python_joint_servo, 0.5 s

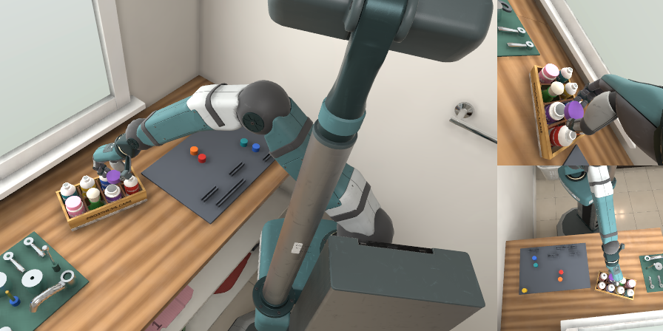R joints -70 45 88 10 -9, 283 626 133, 9 -2 -100, 23 97 0, 34, tips 15 21 124, 24 71 125, 6 71 125. Torso joints 656. Base. Camera -402 282 1013, 67 -3 -75, 8 -99 11
arm.servo_j([-1.214, 0.778, 1.535, 0.178, -0.154])
arm.gripper.move(0.034)
arm.move_thumb(0.015, 0.021, 0.124)
arm.move_index(0.024, 0.071, 0.125)
arm.move_middle(0.006, 0.071, 0.125)
torso.move(0.656)
base.move(0.000, 0.000, 0.000)

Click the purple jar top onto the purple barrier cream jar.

arm.servo_j([-1.237, 0.812, 1.503, 0.176, -0.152])
arm.gripper.move(0.020)
arm.move_thumb(0.016, 0.032, 0.122)
arm.move_index(0.023, 0.067, 0.124)
arm.move_middle(0.006, 0.066, 0.124)
